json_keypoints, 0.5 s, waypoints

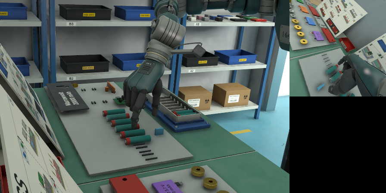R 623 60 69, 0 1 -100, 86 51 0, 51, tips 15 1 124, 15 92 126, 6 44 74, -10 40 66, -21 39 60. Base. Camera 987 770 419, -42 -84 -35, -90 42 7
{"arm": {"points": [623.6, 58.3, 188.8, 592.8, 41.2, 68.7, 654.0, 77.9, 69.0], "thumb": [15.0, 1.3, 124.3], "index": [15.2, 91.5, 125.5], "middle": [6.3, 43.8, 74.0], "ring": [-9.7, 40.4, 66.1], "little": [-21.0, 38.8, 59.9]}, "base": [0.0, 0.0, 0.000]}

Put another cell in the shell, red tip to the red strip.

{"arm": {"points": [647.9, 75.6, 170.9, 613.6, 76.7, 50.6, 684.9, 76.6, 51.3], "thumb": [14.9, 0.7, 124.6], "index": [15.1, 91.4, 125.5], "middle": [6.3, 43.1, 73.4], "ring": [-9.8, 40.2, 65.8], "little": [-20.7, 38.8, 59.9]}, "base": [-0.1, 0.0, 0.000]}
